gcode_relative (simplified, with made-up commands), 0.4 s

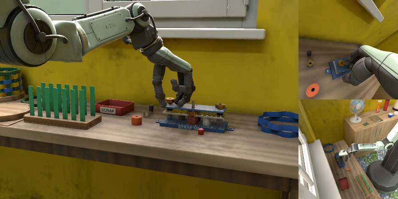R 583 -320 80, 1 0 -100, 45 -89 0, 31, tips 19 31 149, 31 82 150, 8 82 150, -13 48 80. Camera -351 -340 304, 97 9 -23, 9 -100 0

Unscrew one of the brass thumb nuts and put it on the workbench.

G91 G1 X50.3 Y14.4 Z1.7 A0.2 B0.0 C-2.1 S31.3
M100 (thumb) 1.2 -1.1 0.0
M100 (index) -0.9 -2.3 0.1
